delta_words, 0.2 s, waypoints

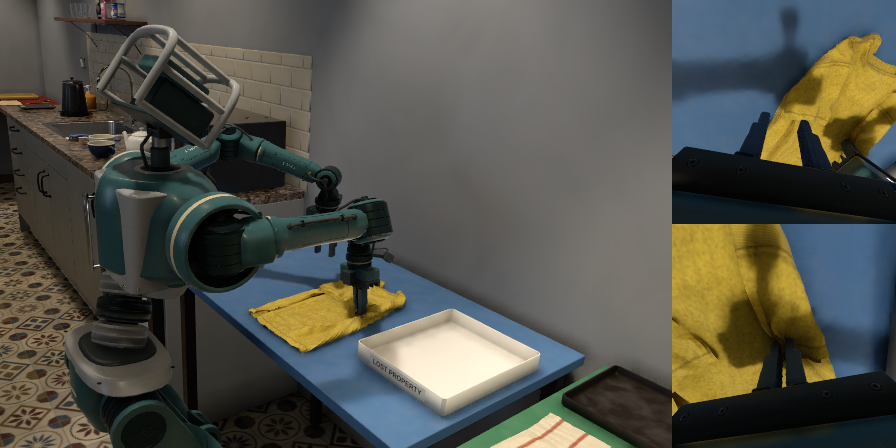R 99 687 1400, 8 99 -12, 58 -15 -80, 6. L -2 585 1558, -1 100 1, 84 1 -55, 37. Base. Camera 1507, 2 31 95, 100 -5 0

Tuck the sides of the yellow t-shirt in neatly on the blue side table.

R right 2 up 1 near 4 close 5 L right 0 B500500500
